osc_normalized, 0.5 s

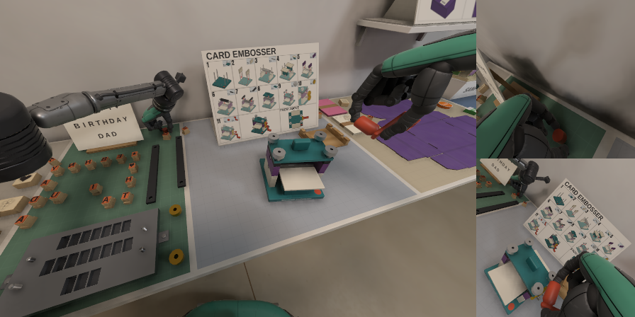R 429 -230 234, -1 1 -100, 88 48 0, 24, tips 15 20 125, 15 73 125, 6 45 63, -10 43 56, -22 42 51. L 718 288 15, 13 -2 -99, -21 -98 -1, 13, tips 15 -27 125, 15 -67 125, 7 -43 75, -10 -40 66, -21 -39 59. Base. Head 0 32. Camera 198 -1 388, 69 0 -72, 0 -100 0

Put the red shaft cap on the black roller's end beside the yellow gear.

[0.000, 0.000, 0.000, 0.000, 0.000, 0.000, 0.81, 0.000, 0.000, 0.000, 0.000, 0.000, 0.000, 0.000, 0.000, 0.000, 0.000, 0.000, 0.000, 0.000, 0.000, 0.000, 0.001, -0.002, 0.000, 0.000, 0.000, 0.000, 1.00, 0.000, -0.022, -0.005, 0.001, 0.036, 0.001, 0.000, 0.000, 0.000, 0.000, 0.000, 0.000, 0.000, 0.000, 0.000, 0.000, 0.000, 0.000, 0.000, 0.000]
